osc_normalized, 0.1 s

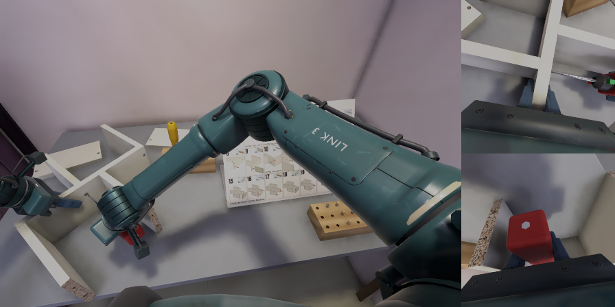R 480 121 76, 46 26 -85, -54 84 -3, 42. L 599 242 82, 28 -43 -86, -84 -55 0, 18. Base. Head -22 42. Camera 107 -31 581, 69 -28 -67, -37 -93 0

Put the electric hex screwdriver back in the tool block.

[-0.010, -0.009, 0.000, 0.000, 0.000, 0.000, 0.42, 0.000, 0.000, 0.000, 0.000, 0.000, 0.000, 1.00, 0.000, 0.000, 0.000, 0.000, 0.000]
